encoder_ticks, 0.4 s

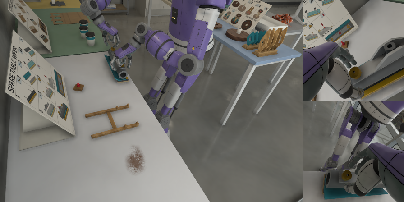R joints 65 49 -78 96 101 -87 -109, 316 -189 895, 0 0 -100, -87 49 0, 34, tips 17 22 124, 27 76 125, 5 66 123, -10 42 60. L joints 24 21 -63 119 -13 -89 62, 315 -2 858, 0 0 -100, -100 4 0, 60, tips 14 -9 124, 24 -84 125, 7 -84 125, -10 -40 60. Torso joints 522. Base. Camera 615 851 1428, -39 -64 -66, -90 43 11
2793,2610,1160,3139,3194,1054,809,34,17,22,124,27,76,125,5,66,123,-10,42,60,2321,2282,1332,3400,1904,1038,2757,60,14,-9,124,24,-84,125,7,-84,125,-10,-40,60,522,0,0,2048

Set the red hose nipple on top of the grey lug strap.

2776,2711,1222,3106,3271,1126,898,41,15,19,124,24,75,125,6,74,125,-10,41,66,2439,2327,1392,3437,2117,1067,2590,58,15,-10,124,24,-83,125,7,-84,125,-10,-40,66,522,0,0,2048
